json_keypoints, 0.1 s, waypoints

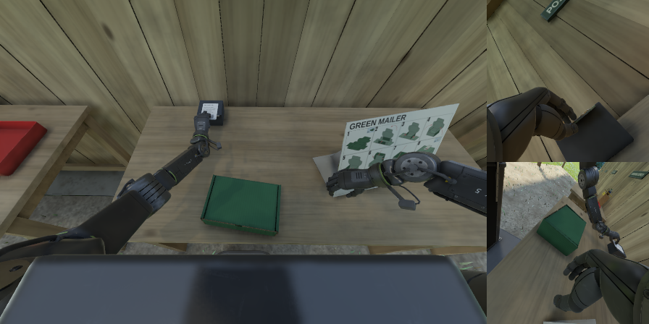R 325 -308 960, -2 -8 -100, 25 97 -8, 35, tips 12 15 104, 18 63 105, 3 63 105, -11 64 102, -23 65 92. L 726 165 899, 85 -1 -53, -53 1 -85, 3, tips 13 -30 105, 20 -47 105, 5 -45 106, -8 -33 56, -18 -33 50. Base. Head 0 58. Camera 122 -2 1474, 53 0 -85, 0 -100 0
{"right": {"points": [327.5, -298.5, 1080.0, 317.8, -334.9, 962.7, 331.4, -281.4, 958.1], "thumb": [12.5, 15.3, 104.4], "index": [17.9, 63.4, 105.5], "middle": [3.4, 63.2, 104.9], "ring": [-10.7, 63.9, 102.2], "little": [-23.2, 65.2, 91.8]}, "left": {"points": [623.6, 165.3, 962.5, 719.5, 164.6, 889.5, 731.6, 164.4, 908.9], "thumb": [12.7, -30.5, 104.8], "index": [19.8, -46.6, 105.4], "middle": [5.4, -45.4, 105.5], "ring": [-8.5, -33.4, 55.8], "little": [-18.3, -32.7, 50.1]}, "base": [0.0, 0.0, 0.000], "head": [0.000, 1.011]}

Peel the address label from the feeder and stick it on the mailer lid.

{"right": {"points": [327.5, -298.8, 1079.9, 318.3, -334.5, 962.5, 331.8, -281.5, 958.1], "thumb": [12.7, 15.4, 103.9], "index": [17.9, 62.9, 105.9], "middle": [3.4, 62.4, 105.2], "ring": [-10.7, 63.5, 102.2], "little": [-23.3, 65.1, 91.8]}, "left": {"points": [623.7, 165.3, 962.4, 720.3, 164.6, 890.5, 730.9, 164.4, 907.5], "thumb": [13.6, -38.5, 103.2], "index": [19.9, -41.6, 105.4], "middle": [5.5, -41.2, 104.1], "ring": [-8.5, -33.4, 55.7], "little": [-18.1, -32.6, 50.2]}, "base": [-0.2, 0.0, 0.000], "head": [-0.002, 1.010]}
